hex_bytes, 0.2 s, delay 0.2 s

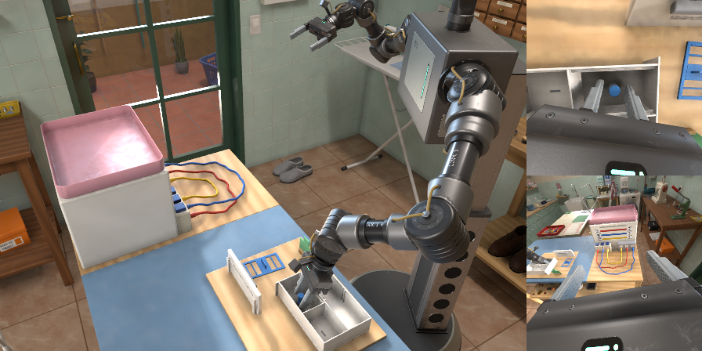R 145 537 1604, -79 31 -53, -58 -10 81, 110. L 101 965 771, -33 94 -9, -24 0 97, 38. Camera 1010, 0 58 81, 100 0 0

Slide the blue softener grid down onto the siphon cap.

80080080080080080000085D80B6E17F57FE81BA80
